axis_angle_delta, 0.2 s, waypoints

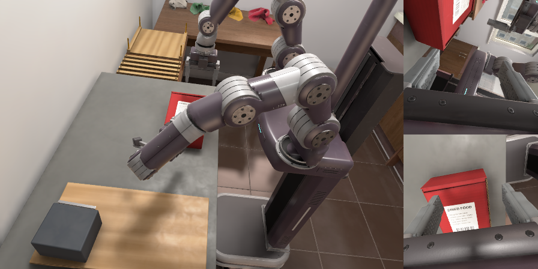R 361 -170 1032, 0 0 -100, -100 0 0, 94. L 394 117 1037, -39 -89 -25, -2 -26 97, 94. Base. Camera 378 731 1636, -4 -71 -71, -99 -5 11

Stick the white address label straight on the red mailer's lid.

done
